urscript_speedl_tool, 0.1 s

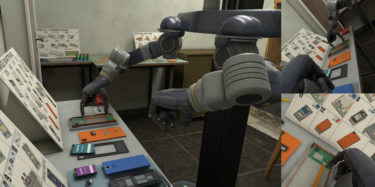R -171 343 837, 5 99 -11, -93 0 -38, 51, tips 14 1 124, 15 93 125, 6 43 75, -10 40 66, -22 39 59. L 66 241 502, -23 94 25, 63 34 -70, 0, tips 21 -44 80, 17 -48 124, 6 -44 75, -10 -40 66, -22 -39 60. Base. Camera 380, 1 30 95, 100 -3 0

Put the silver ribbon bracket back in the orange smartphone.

speedl(in_tool([0.022, -0.001, -0.021, 0.02, 0.00, -0.09]), a=5) # right
rq_move(119) # right
set_thumb([0.003, 0.023, -0.010]) # right
set_index([0.000, -0.040, -0.040]) # right
set_middle([0.000, 0.000, 0.000]) # right
set_ring([0.000, 0.000, 0.000]) # right
set_little([0.000, 0.000, 0.000]) # right
speedl(in_tool([0.000, 0.000, 0.000, 0.00, 0.00, 0.00]), a=5) # left
rq_move(255) # left
set_thumb([0.000, 0.000, 0.000]) # left
set_index([0.000, 0.000, 0.000]) # left
set_middle([0.000, 0.000, 0.000]) # left
set_ring([0.000, 0.000, 0.000]) # left
set_little([0.000, 0.000, 0.000]) # left
set_base([0.000, 0.000, 0.00])
